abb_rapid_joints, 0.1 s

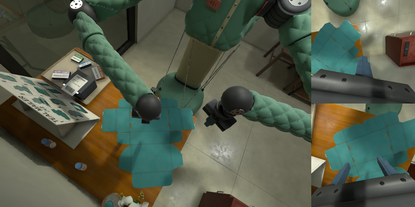R joints 76 30 -85 100 86 -102 42, 716 -47 899, -21 -14 -97, -48 88 -2, 80. L joints 65 52 -65 125 79 -103 46, 626 205 972, 0 0 -100, 39 92 0, 0. Torso joints 675. Base. Camera 966 66 1565, -44 -14 -89, -51 85 12
T_ROB_R: MoveAbsJ [76.3,29.6,-84.9,100.3,86.3,-101.7,42.3], vmax, fine, tool0;
T_ROB_R: g_MoveTo 80.0;
T_ROB_L: MoveAbsJ [64.6,51.6,-64.8,125.1,79.2,-102.8,45.7], vmax, fine, tool0;
T_ROB_L: g_MoveTo 0.0;
Set_torso [675.0];
Set_base [0.0,0.0,0.0];

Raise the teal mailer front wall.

T_ROB_R: MoveAbsJ [75.5,28.8,-85.5,99.1,86.3,-102.0,41.6], vmax, fine, tool0;
T_ROB_L: MoveAbsJ [63.4,47.6,-66.9,126.0,76.5,-102.6,45.7], vmax, fine, tool0;
T_ROB_L: g_MoveTo 0.5;
Set_base [0.0,0.2,0.0];
